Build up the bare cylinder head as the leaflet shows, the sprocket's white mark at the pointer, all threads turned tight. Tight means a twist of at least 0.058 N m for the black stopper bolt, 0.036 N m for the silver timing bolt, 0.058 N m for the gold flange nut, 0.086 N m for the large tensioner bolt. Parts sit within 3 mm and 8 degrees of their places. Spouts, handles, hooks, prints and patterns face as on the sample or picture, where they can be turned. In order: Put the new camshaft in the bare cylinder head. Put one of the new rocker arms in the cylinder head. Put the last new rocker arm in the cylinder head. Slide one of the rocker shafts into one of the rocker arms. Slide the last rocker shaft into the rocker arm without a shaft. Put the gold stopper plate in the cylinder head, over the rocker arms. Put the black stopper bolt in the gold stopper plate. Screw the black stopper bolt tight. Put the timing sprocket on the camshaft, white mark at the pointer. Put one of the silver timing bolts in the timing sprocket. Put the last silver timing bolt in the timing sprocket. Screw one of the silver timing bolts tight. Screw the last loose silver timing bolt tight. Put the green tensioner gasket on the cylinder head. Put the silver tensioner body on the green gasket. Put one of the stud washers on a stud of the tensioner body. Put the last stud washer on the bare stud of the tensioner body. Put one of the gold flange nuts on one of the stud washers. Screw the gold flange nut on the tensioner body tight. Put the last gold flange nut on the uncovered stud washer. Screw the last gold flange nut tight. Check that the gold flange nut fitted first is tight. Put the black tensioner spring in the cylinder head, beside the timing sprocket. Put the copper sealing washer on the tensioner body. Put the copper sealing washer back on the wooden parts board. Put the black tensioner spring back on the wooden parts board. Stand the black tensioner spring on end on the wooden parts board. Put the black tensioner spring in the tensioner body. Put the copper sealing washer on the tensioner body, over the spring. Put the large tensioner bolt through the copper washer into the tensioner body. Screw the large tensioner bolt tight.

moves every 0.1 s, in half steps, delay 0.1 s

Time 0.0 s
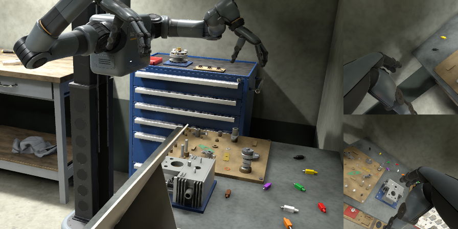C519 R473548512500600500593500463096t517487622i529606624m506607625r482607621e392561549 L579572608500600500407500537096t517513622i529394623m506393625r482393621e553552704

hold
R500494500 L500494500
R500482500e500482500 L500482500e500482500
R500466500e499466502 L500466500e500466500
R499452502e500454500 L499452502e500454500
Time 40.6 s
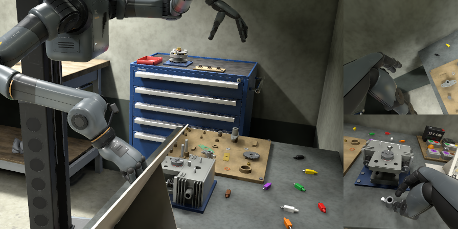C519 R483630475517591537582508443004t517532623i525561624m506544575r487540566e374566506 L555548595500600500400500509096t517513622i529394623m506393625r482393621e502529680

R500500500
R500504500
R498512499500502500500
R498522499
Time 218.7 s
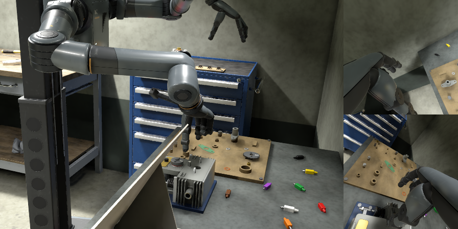C519 R525610495501600504556496583047t517503624i528590625m506544575r487540566e426548484 L555548595500600500400500509096t517513622i529394623m506393625r482393621e502528680

R579504558498518499500t500501500i500498500m500501500
R581506559498518499500t500503500i500497500m500500499e557520520
R579508558498518499500t501510500i500493500m500500498r500501498e557518523
R580510557498518499500t500501500i500501500m500500501r500500501e560522530
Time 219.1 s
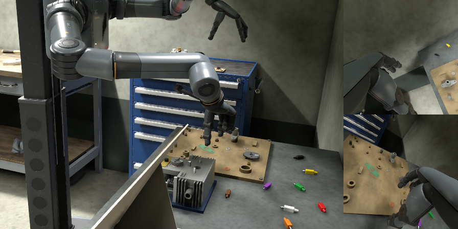C519 R543611508501600503567497574044t517505624i527586625m506544574r487540566e439554488 L555548596500600500400500509096t517513622i529394623m506393625r482393621e502529680

R579514558498518499500i500502500m500500501r500500501e562522534
R579518558500518497500
R578522555498520499500i500501500
R575530553498520499500
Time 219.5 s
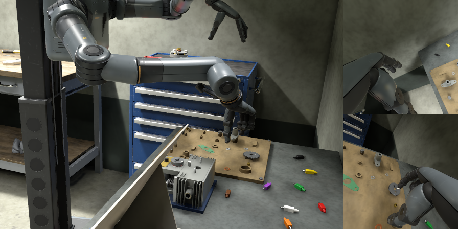C519 R560614520501600502576497565043t517506624i527586625m506544575r487540567e452558495 L555548595500600500400500509096t517513622i529394623m506393625r482393621e502529680

R570540550498518499500
R556552542498516499500
R540556530498514499500
R521546515
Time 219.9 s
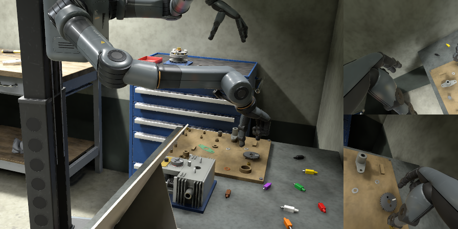C519 R574623530501600501584498555043t517505624i527587625m506544575r487540567e465562507 L555548596500600500400500509096t517513622i529394623m506393625r482393621e502529680

R509530504498504499500
R503514500
R500506500
hold
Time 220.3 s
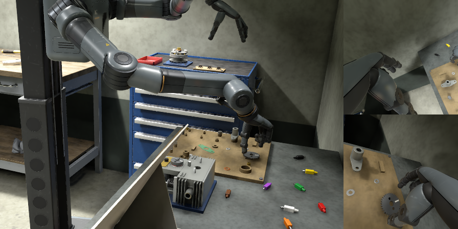C519 R576628531501600501585498552043t517505624i527587625m506544575r487540567e468565511 L555548595500600500400500509096t517513622i529394623m506393625r482393621e502529680

hold
R497506500
R497512500
R497522500502500501500
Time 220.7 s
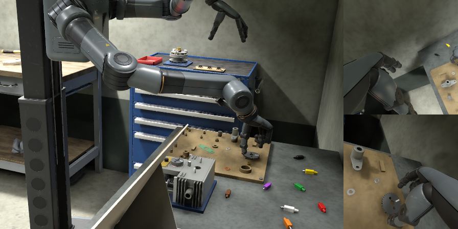C519 R576629531502600501585498552043t517505624i527587625m506544575r487540567e468565512 L555548596500600500400500509096t517513622i529394623m506393625r482393621e502529680

R500526500
R500522500
R500514500
R500506500
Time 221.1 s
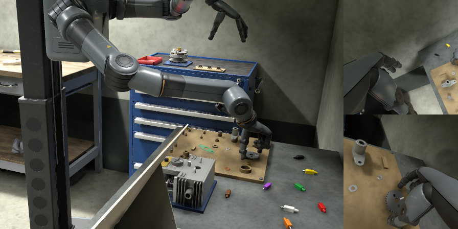C519 R576634531501600502585498552043t517505624i527587625m506544575r487540567e469566514 L555548596500600500400500509096t517513622i529394623m506393625r482393621e502529680

R500502500
hold
Ri500498500
Rt500502500i500496500
Ri500496500
Ri499496500
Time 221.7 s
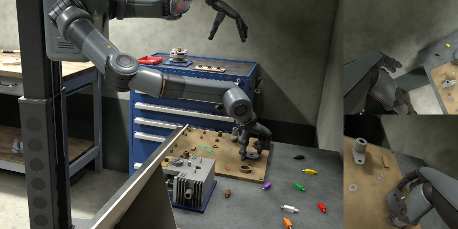C519 R576634531501600501585498552042t517506624i527584625m506544575r487540567e469567514 L555548596500600500400500509096t517513622i529394623m506393625r482393621e502529680

Rt500502500i499495500
hold
Rt500502500i499495500
Rt500502500i499495500
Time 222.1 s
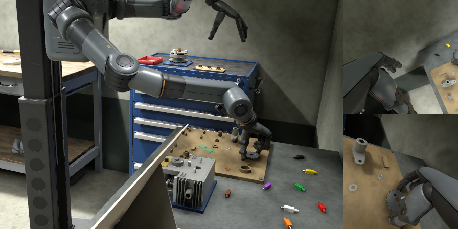C519 R576634531501600501585498552037t517508624i526579625m506544575r487540567e469567514 L555548596500600500400500509096t517513622i529394623m506393625r482393621e502529680

Rt500502500i499494500
Rt500503500i499494500
Rt500502500i500497499
Rt500507499i499493498m500500498r500500498
Rt501513499i499488497m500500497r500500497
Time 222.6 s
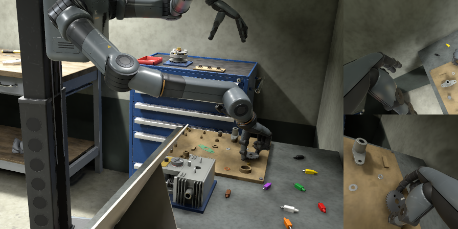C519 R576634531501600501585498552034t517508624i526574625m506544575r487540567e469567514 L555548596500600500400500509096t517513622i529394623m506393625r482393621e502529680

Rm500500497r500500497
Rt502515499i499486497m500500497r500500497
R500496500m500500497r500500497
R500492500m500500497r500500497
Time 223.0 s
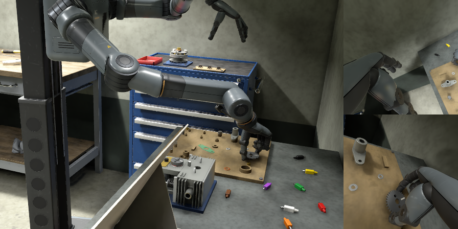C519 R576634531501600501585498552033t516509623i526573625m506544571r487540563e469567514 L555548596500600500400500509096t517513622i529394623m506393625r482393621e502529680

R500482500m500500497r500500497
R499476502
R499476502m500500497r500501497
R500482500
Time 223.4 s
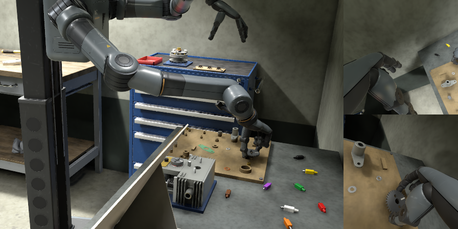C519 R576631531501600501585498552032t516510623i526573625m506544567r487540560e468566513 L555548595500600500400500509096t517513622i529394623m506393625r482393621e502529680

R500488500m500500497
Rm500501498r500501499
hold
hold
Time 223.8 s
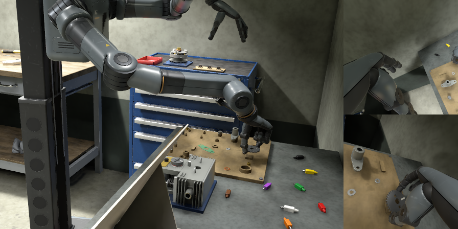C519 R576629531501600501585498552033t516510623i526573625m506545564r487542557e468565512 L555548596500600500400500509096t517513622i529394623m506393625r482393621e502529680

R497488498
R492472494500502500500
R478450482
R465436470500504500500e456476447
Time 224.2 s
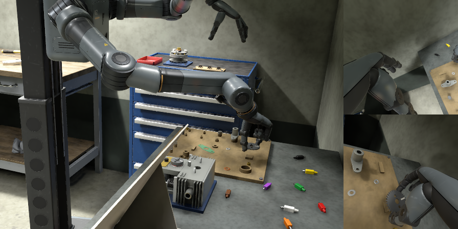C519 R575625530501600501586498552033t516510623i526573625m506545564r487542557e467565510 L555548596500600500400500509096t517513622i529394623m506393625r482393621e502529680

R448438456500506500500e443472438
R435446447500506500500
R426458438500506500500
R423468436499506502500
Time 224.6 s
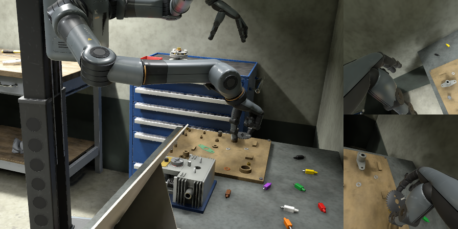C519 R563612520502600501588498548033t516510623i526573625m506545564r487542557e455559498 L555548595500600500400500509096t517513622i529394623m506393625r482393621e502529680

R421476435
R420482433502504501500
R419486431502506501500
R419490431499506502500
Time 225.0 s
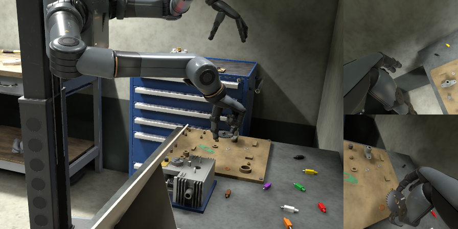C519 R546607506502600500590498544033t516510623i526573625m506545564r487542557e438552487 L555548595500600500400500509096t517513622i529394623m506393625r482393621e502529680

R421492432499506502500
R421496432499506502500
R419496431502506501500e436430489
R420500433502506501500e443428494
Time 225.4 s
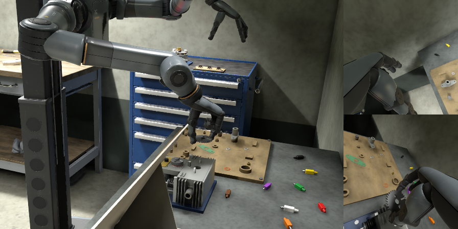C519 R529606491502600499592499540033t516510623i526573625m506545564r487542557e421541482 L555548595500600500400500509096t517513622i529394623m506393625r482393621e502529680

R429508440499504502500e456444500 Le500502500
R440518450499504502500
R461520465
R478518482
